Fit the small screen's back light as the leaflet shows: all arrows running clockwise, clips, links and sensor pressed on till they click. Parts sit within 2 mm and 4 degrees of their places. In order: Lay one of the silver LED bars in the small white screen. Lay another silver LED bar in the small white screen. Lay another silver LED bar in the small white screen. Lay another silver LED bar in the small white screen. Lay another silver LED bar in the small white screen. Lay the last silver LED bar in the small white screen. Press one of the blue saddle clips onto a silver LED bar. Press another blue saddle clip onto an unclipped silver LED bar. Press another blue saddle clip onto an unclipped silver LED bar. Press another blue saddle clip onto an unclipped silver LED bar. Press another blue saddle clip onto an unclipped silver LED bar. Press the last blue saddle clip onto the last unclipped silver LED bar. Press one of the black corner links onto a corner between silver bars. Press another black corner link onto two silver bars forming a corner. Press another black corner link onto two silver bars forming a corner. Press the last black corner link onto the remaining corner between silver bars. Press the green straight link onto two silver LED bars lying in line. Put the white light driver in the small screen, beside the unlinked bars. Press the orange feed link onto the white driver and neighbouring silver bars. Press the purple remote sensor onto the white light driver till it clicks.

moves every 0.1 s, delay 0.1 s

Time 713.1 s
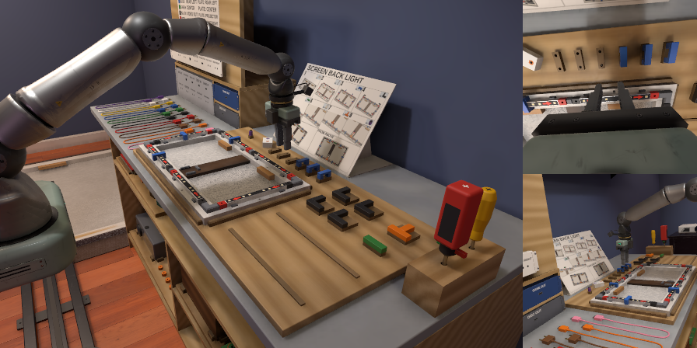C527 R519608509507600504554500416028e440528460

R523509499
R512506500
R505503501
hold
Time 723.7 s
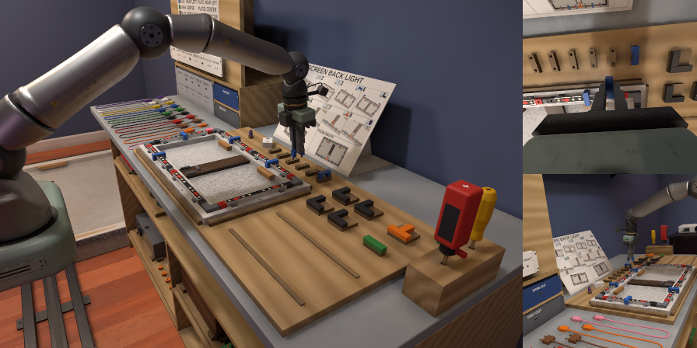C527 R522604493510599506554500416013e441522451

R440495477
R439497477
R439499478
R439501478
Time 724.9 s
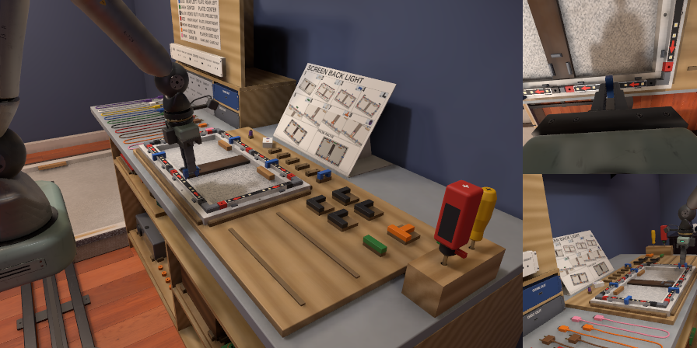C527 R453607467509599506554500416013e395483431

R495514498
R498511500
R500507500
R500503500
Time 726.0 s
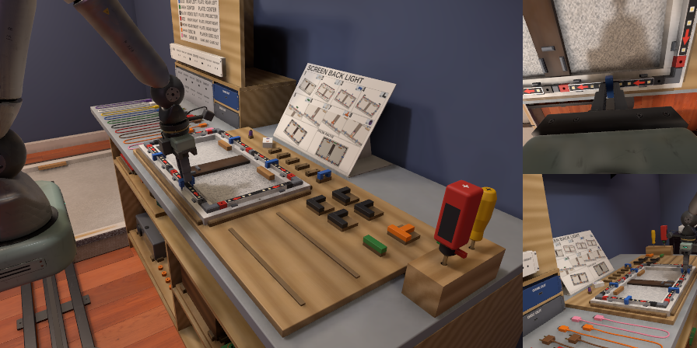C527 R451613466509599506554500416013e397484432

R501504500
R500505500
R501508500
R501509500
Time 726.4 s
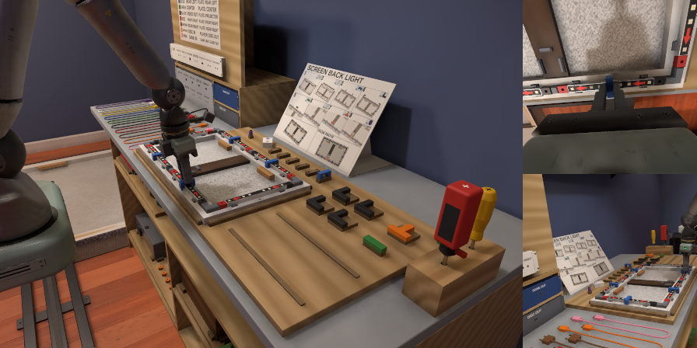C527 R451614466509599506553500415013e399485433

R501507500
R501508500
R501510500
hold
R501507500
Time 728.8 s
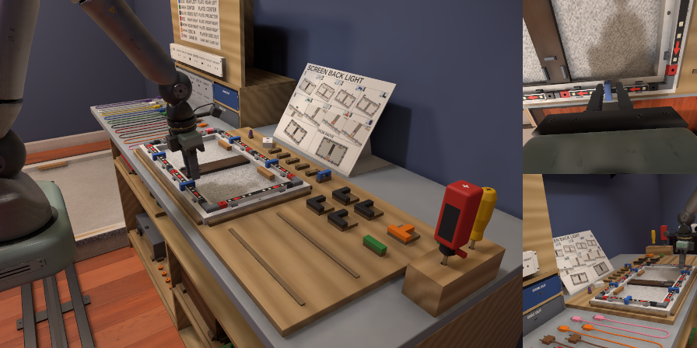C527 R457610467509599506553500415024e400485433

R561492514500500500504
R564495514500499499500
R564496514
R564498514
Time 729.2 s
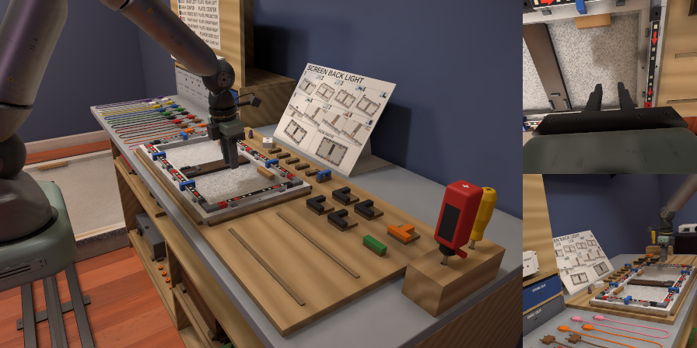C527 R483606473509599506553500415028e414492437

R564501514
R564503514
R564505514501500499500
R562506514
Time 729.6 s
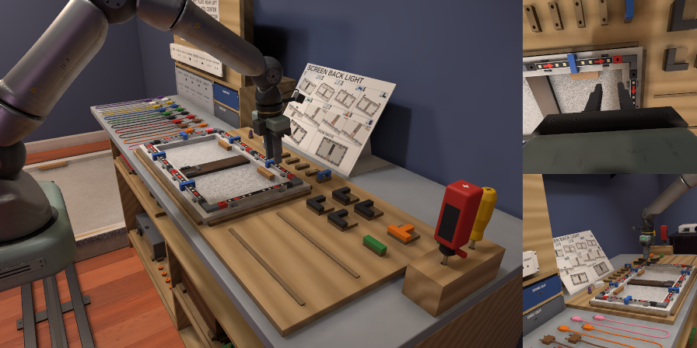C527 R511605480509599506554500416028e432507443

R558508513
R549510512
R539510509
R526509506
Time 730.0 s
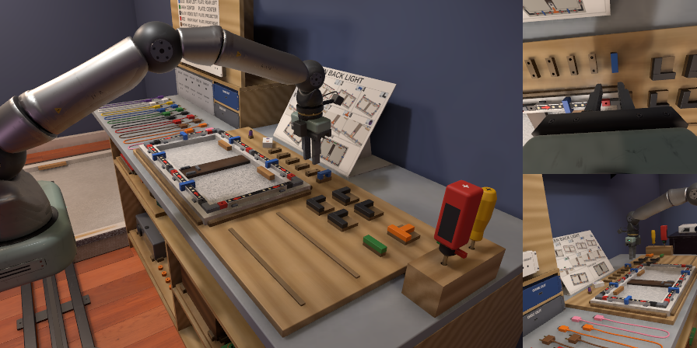C527 R536609485509599506554500416028e449532448

R515508504500499499500
R507505502
hold
hold
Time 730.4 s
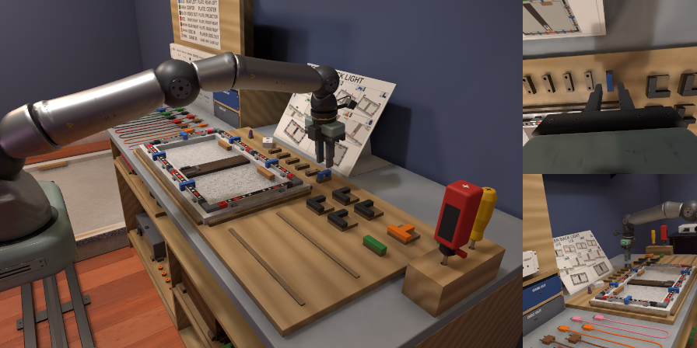C527 R544612487510599506555500416028e454548450

R500500500
R500501500
hold
hold
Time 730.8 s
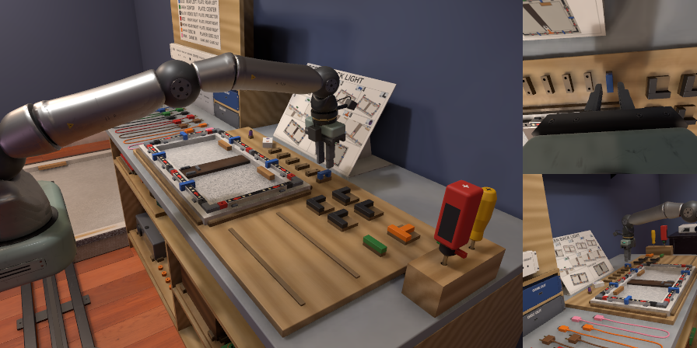C527 R544612487510599506554500416028e454548450

hold
R500503500
R500506500
R500509500500501500500
R500511500
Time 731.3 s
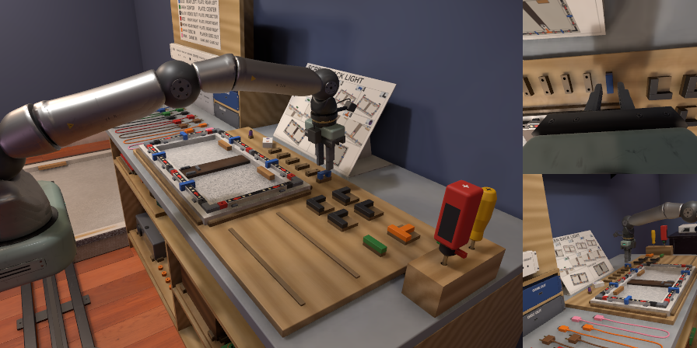C527 R544614487510599506554500416028e454548450

R500511500
R500509500
R500505500500501499500
hold
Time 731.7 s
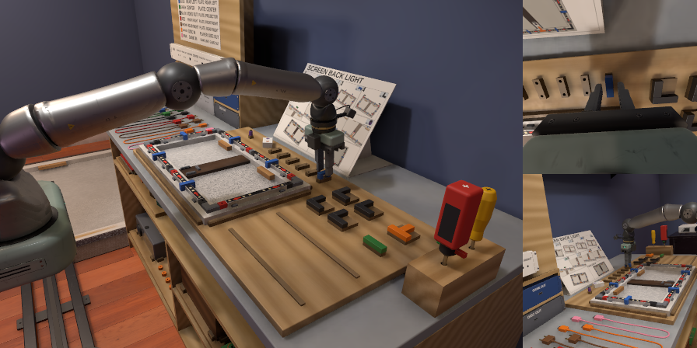C527 R544618487510599506553500416028e454549450

R500500500
hold
R500500500500500500472
hold
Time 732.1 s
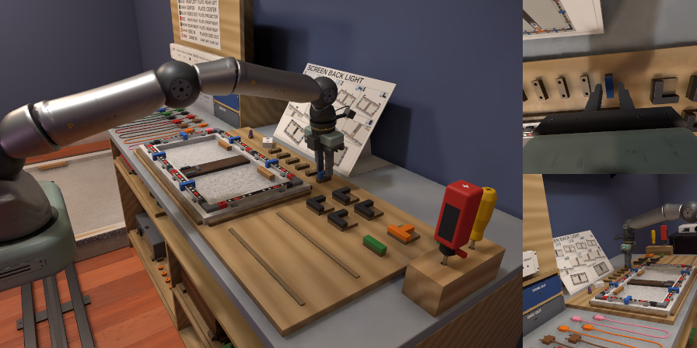C527 R544618487511599506553500415028e454548450

hold
hold
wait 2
R500494500
R499487500500499500500
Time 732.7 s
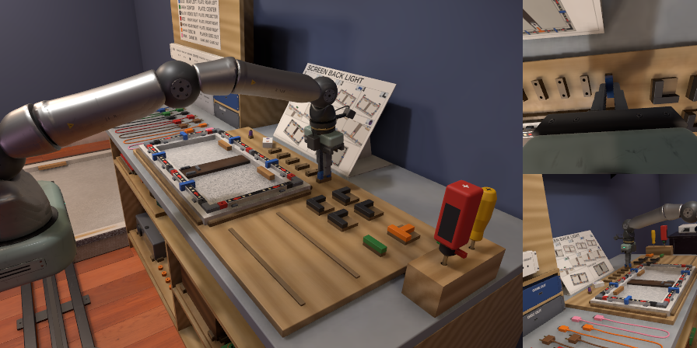C527 R544618487511599506553500415013e454548450

R495476497500495500500
R489469493500490500500
R480472487500481501500
R471481481500472501500
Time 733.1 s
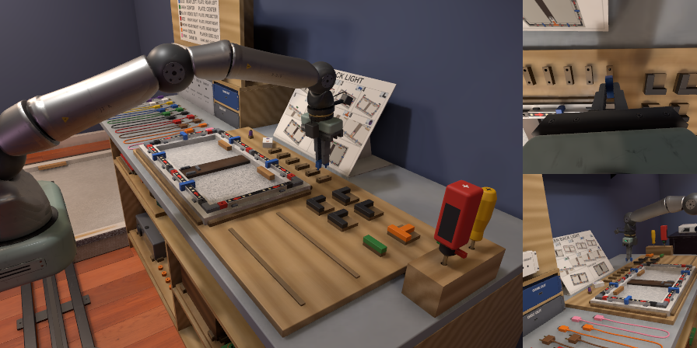C527 R540607485510599508562499422013e452539448

R464489477500466500500
R459493474500463500500
R458498473500461501500
R459500473500461501500
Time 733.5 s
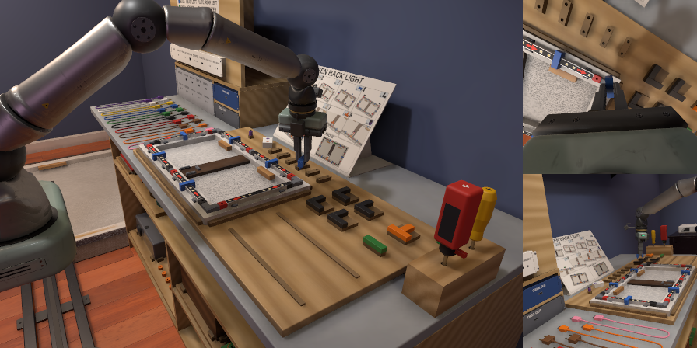C527 R524603475505599512593499464013e443517436

R459502473500461501500
R460503473499462501500
R464504476500466501500
R469505479500470501500
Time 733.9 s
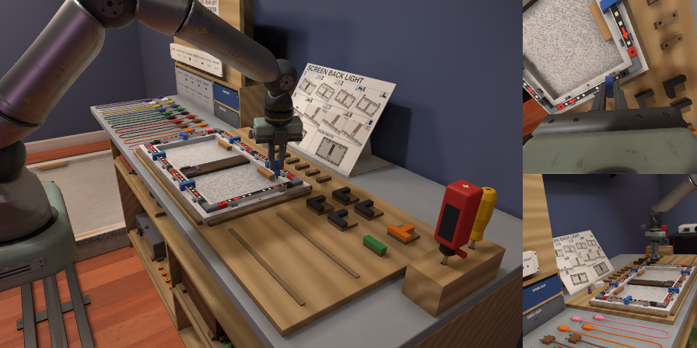C527 R507604463498599512598499521013e435505424

R476508483500477500500
R482510488500483500500
R489512493500490500500
R496513497500495500500
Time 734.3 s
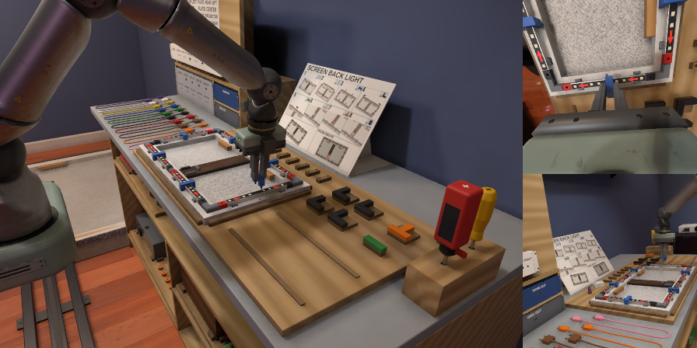C527 R497608456494599511586499551013e431501417

R499512499
R500509499
R500505500
R500503500
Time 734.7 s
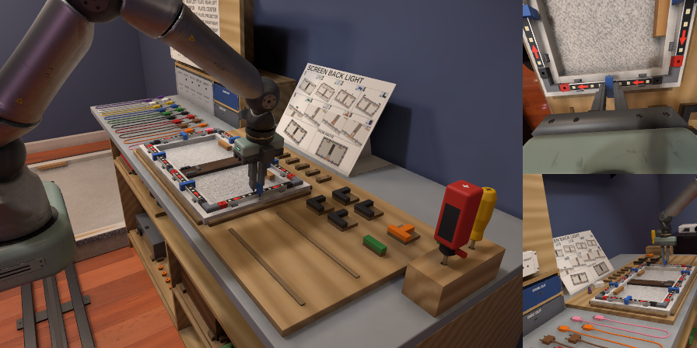C527 R496612455494599511584500553013e433502416

hold
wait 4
R500501500
R500503500
R500504500499500501500
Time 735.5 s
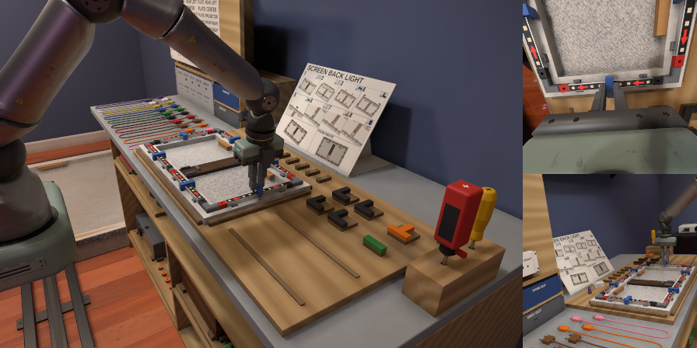C527 R496613455494599511585499553013e433503416

R500505500
R501507501500500500500
R500508500
R500508500
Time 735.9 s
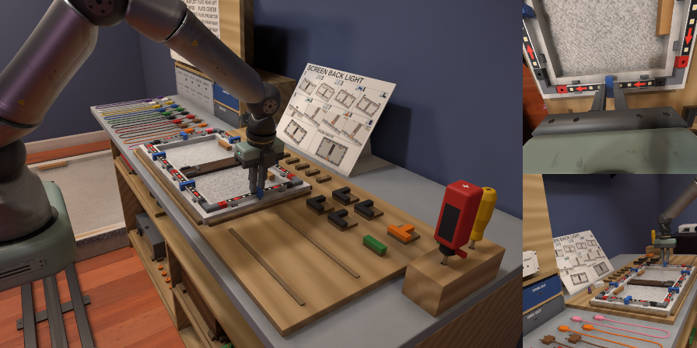C527 R496615456493599510585501553013e435504417

R500508500
R500509500
R500509500
R500505500
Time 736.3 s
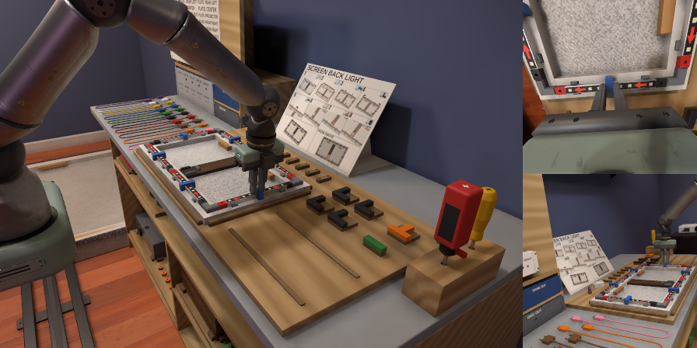C527 R496616456493599511585500553013e435505417

R500501500
R500500500
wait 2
R500500500500500500511
hold
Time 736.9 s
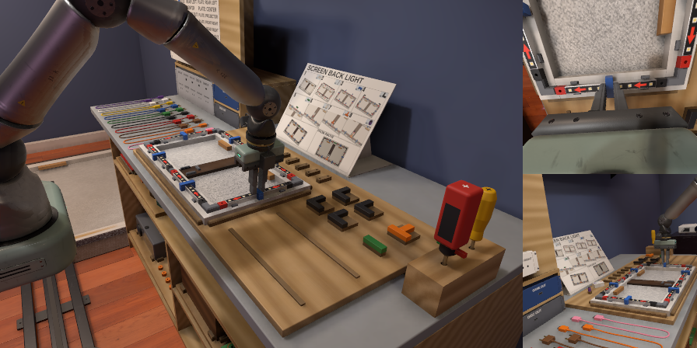C527 R496616456493599510585500553013e435504417

hold
hold
R502496500
R506489499
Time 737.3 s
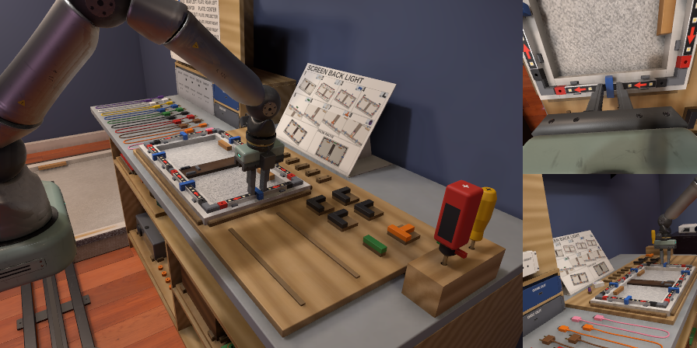C527 R496616456493599511585500553024e435504417

R517485495498500499500
R531486491497500498500
R545492488496500498500
R556497484495500497500
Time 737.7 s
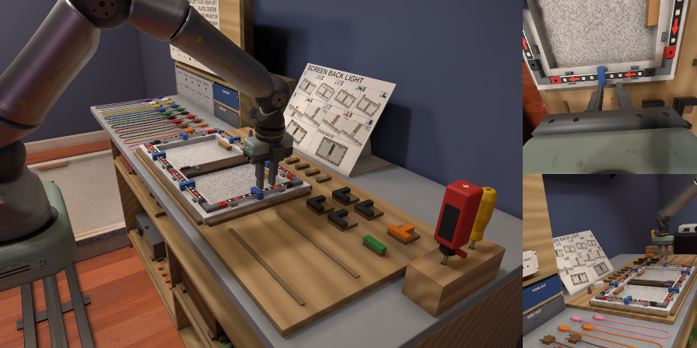C527 R504611454495600508585500553024e436506417

R556503485495500497506
R547509487496501497500
R534512490497501497500
R520512495
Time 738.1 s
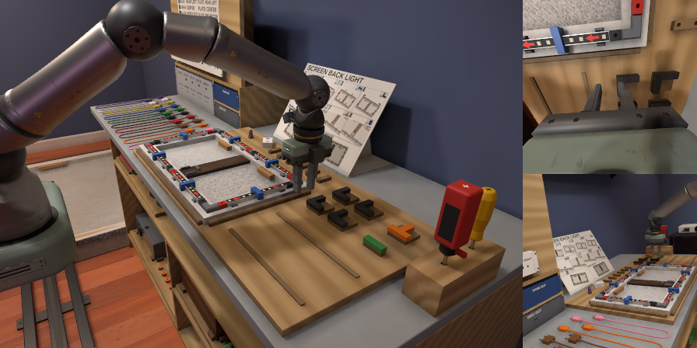C527 R527611447498600501585501553030e448520420

R510510498
R504507499
hold
hold
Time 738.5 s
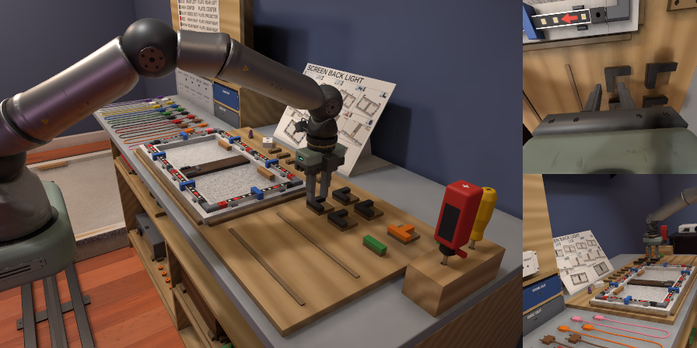C527 R533616446500600500585500553030e452526420

hold
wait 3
R500503500
R500506500
R500510500499499500500
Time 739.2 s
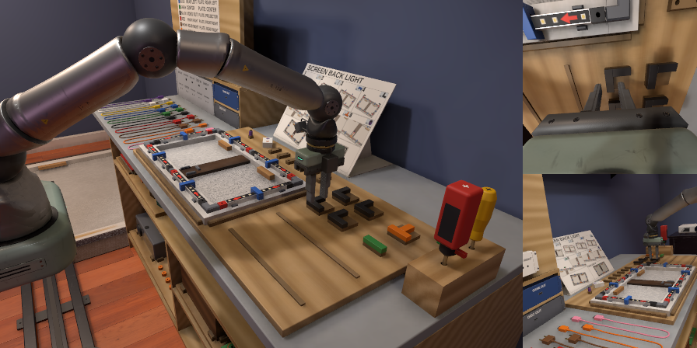C527 R533616446500600500585500553030e452526420

R500511501
R499510501
R499508500
R500505500
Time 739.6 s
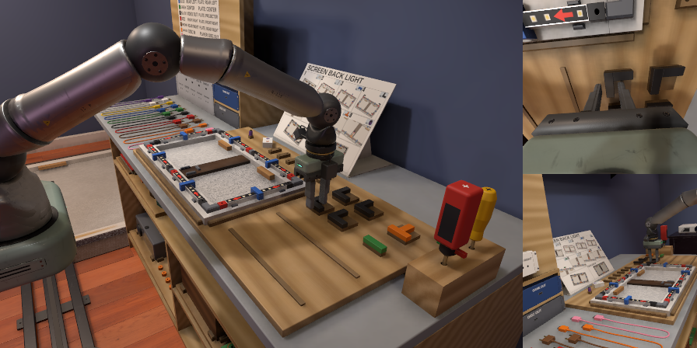C527 R532621446500600499585500553030e453528421

R501503500
hold
hold
R500500500500500500470
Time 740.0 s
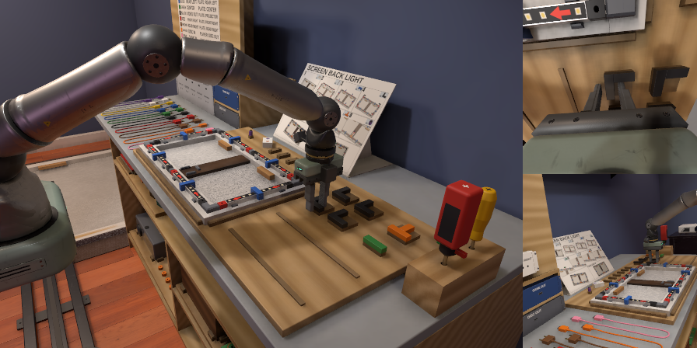C527 R533622446500600499585500553030e453528421

hold
hold
hold
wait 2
R500494500
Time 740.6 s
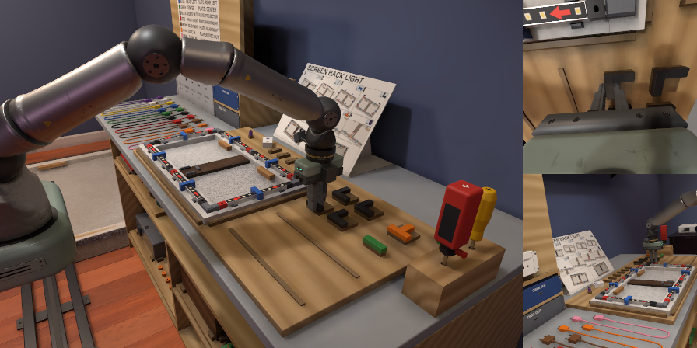C527 R533622446500600499585500553015e453528421

R499486502
R496475507500503500500
R491469515500505500500
R483473528500509500500
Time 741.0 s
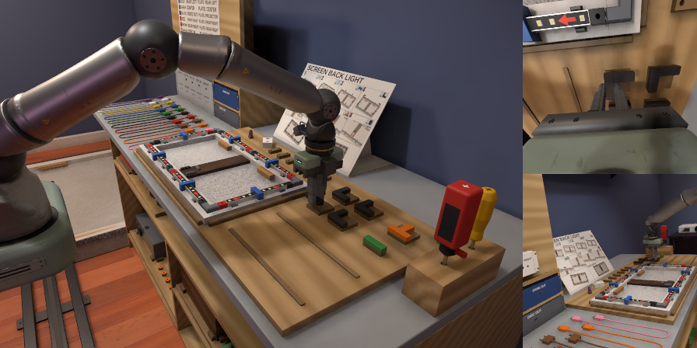C527 R532616447500600500586500552015e451525422

R476482539500514500500
R472489547500517501500
R469493552500518501500
R468495554500518500500
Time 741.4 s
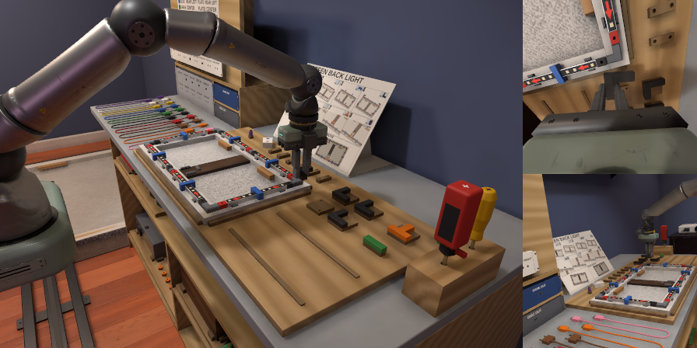C527 R522607463500600500594500534015e444517429

R467496554500518500500
R468496553500519500500
R468497554500519500500
R468498554500518500500
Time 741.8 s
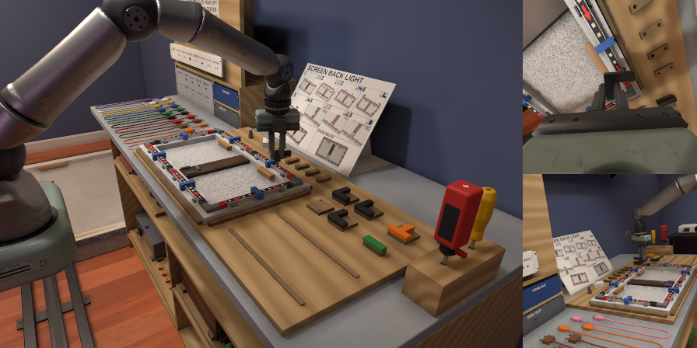C527 R508605487500600500600500507015e437512442

R468499554500518500500
R468500553500519500500
R468500553500519500500
R468501554501519500500
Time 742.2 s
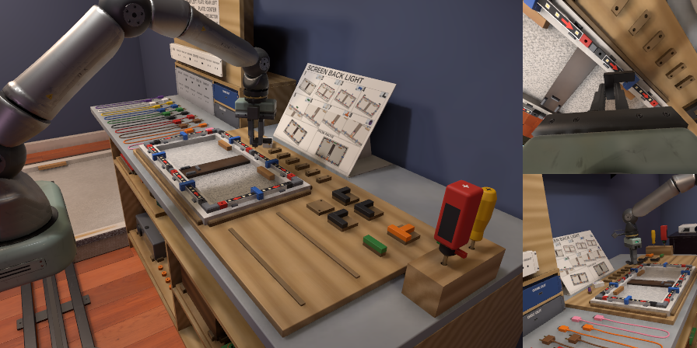C527 R493605510500600499598500478015e430512455

R468501554501519500500
R467502554500518500500
R468504554500518500500
R468505554500519500500
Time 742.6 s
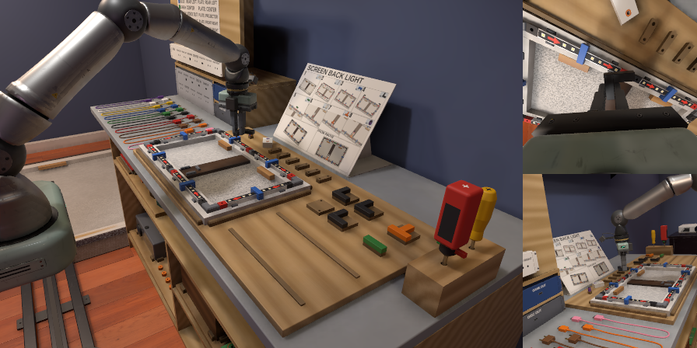C527 R479605534500600500587500451015e423517469

R468505553500519500500
R469505552501518500500
R471506549501517500500
R475506542500515500500
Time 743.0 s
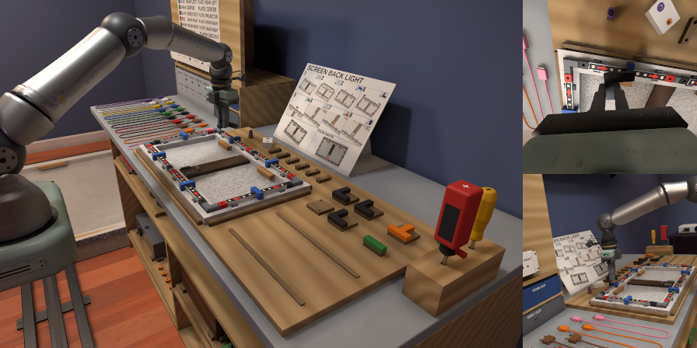C527 R464607558500600499570500429015e417528484

R479507534500512500500
R486508524501508500500
R491509515501505500500
R495508508500503500500
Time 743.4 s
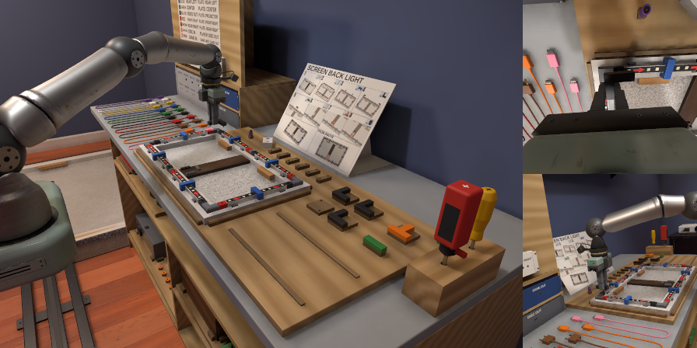C527 R455610573500600500556500417015e412542494

R498507503
R500505501
hold
hold
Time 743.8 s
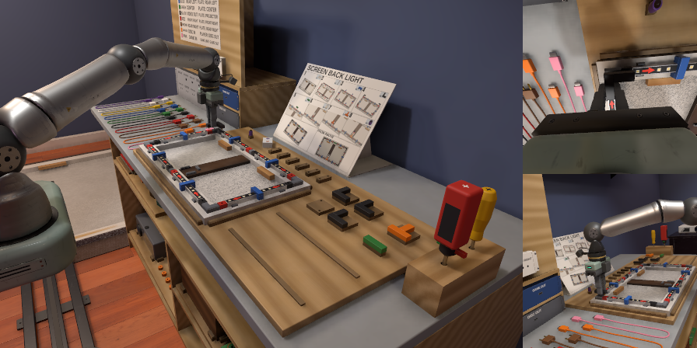C527 R454613575500600500553500415015e412545496

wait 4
R500502500
R500503500
R500504500
R500505500
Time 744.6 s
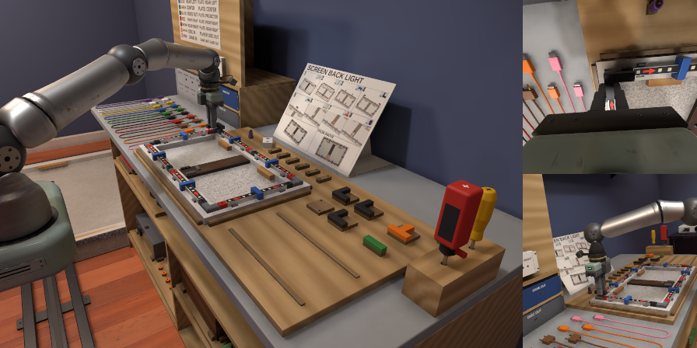C527 R454614575500600500554500416015e412546496

R500506500
R500507500
R500509500
R500512500
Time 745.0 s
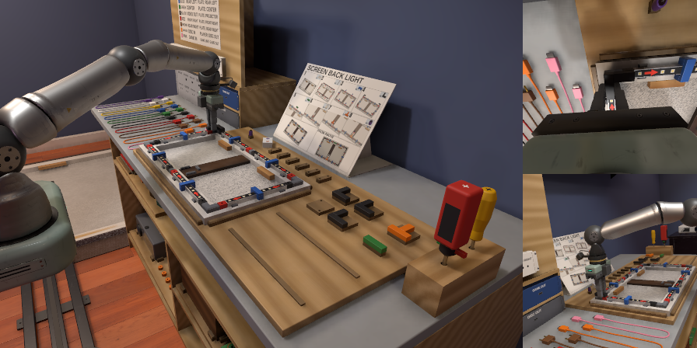C527 R454616575500600500554500416015e412546496

R500514500
R500514500
R501508500
R501502500
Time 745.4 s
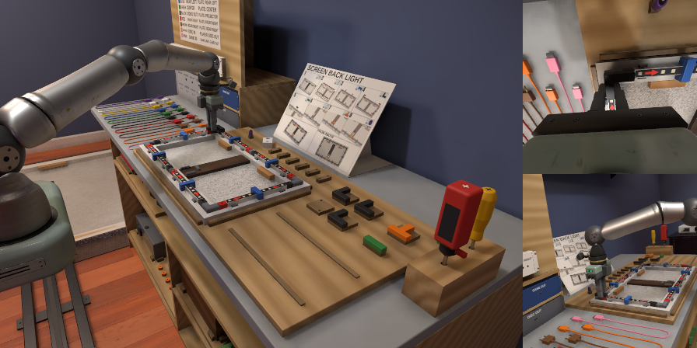C527 R454616575500600500554500416015e412546496

R501500500
hold
hold
R501500500500501500511
hold
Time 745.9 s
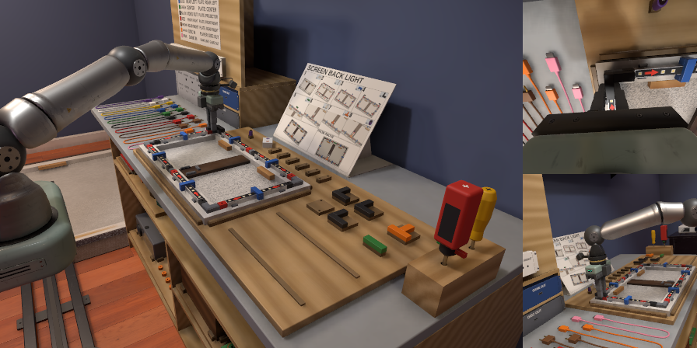C527 R454616575500600500554500416015e412546496

hold
hold
R499497500
R500491500
